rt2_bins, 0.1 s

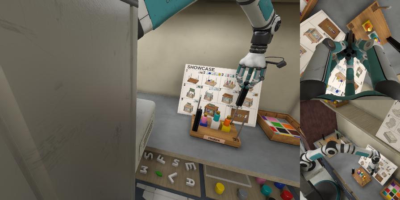R 588 -465 267, 1 -5 -100, 10 99 -4, 20, tips 0 -21 148, 18 -6 146, 10 13 147, -10 13 146, -17 -5 146. Base. Camera -141 -163 486, 87 20 -46, 25 -97 6

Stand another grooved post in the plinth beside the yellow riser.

0 128 128 122 128 128 128 247 128 128 128 128 128 128 128 128 128 128 128 128 128 128 128 128 128 128
